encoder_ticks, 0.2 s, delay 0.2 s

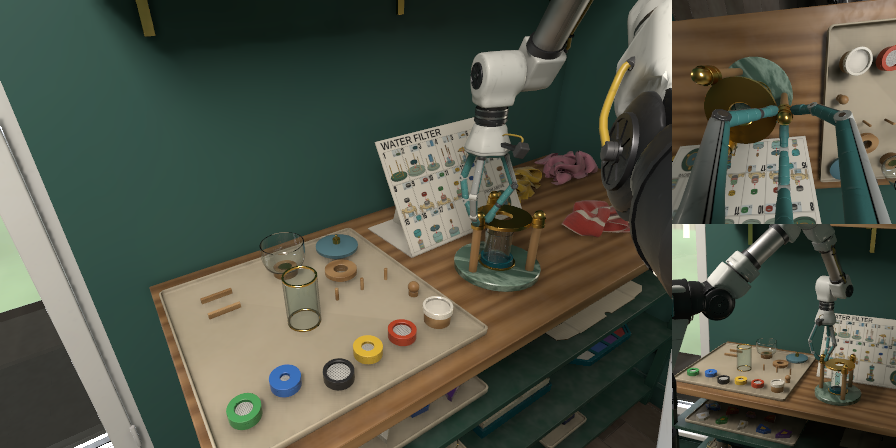R joints 4 138 -79 106 -18 35 100, 158 -676 155, 0 0 -100, 98 22 0, 21, tips 0 -16 199, 15 9 199, -15 9 199. Torso joints 388. Base. Camera 197 157 575, 28 -84 -47, -95 -29 -6
2096,3621,1145,3249,1844,2444,3187,21,0,-16,199,15,9,199,-15,9,199,388,0,0,2048

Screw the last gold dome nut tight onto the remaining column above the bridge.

2027,3644,1138,3278,1979,2411,3407,6,0,-6,197,0,2,194,-2,0,194,388,0,0,2048
